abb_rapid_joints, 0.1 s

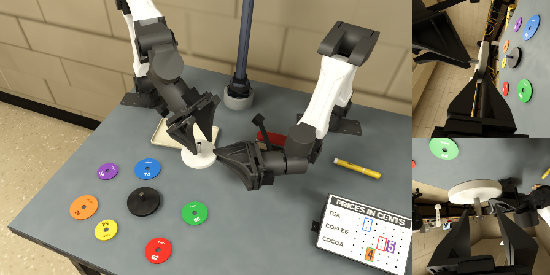R joints 31 -3 106 31 68 -20, 379 -49 176, 38 67 -64, -87 49 0, 49. L joints 24 22 139 -71 41 91, 370 -11 143, 29 -96 1, 0 -1 -100, 12. Camera 854 60 711, -68 -14 -72, -19 98 -1
T_ROB_R: MoveAbsJ [31.1,-2.6,105.9,30.7,67.9,-19.9], vmax, fine, tool0;
T_ROB_R: g_MoveTo 49.0;
T_ROB_L: MoveAbsJ [24.2,21.8,138.6,-71.4,41.2,90.8], vmax, fine, tool0;
T_ROB_L: g_MoveTo 11.7;

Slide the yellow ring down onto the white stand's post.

T_ROB_R: MoveAbsJ [27.7,-4.3,104.2,34.4,66.0,-22.2], vmax, fine, tool0;
T_ROB_R: g_MoveTo 54.0;
T_ROB_L: MoveAbsJ [24.2,21.8,138.6,-71.4,41.3,90.8], vmax, fine, tool0;
T_ROB_L: g_MoveTo 1.6;
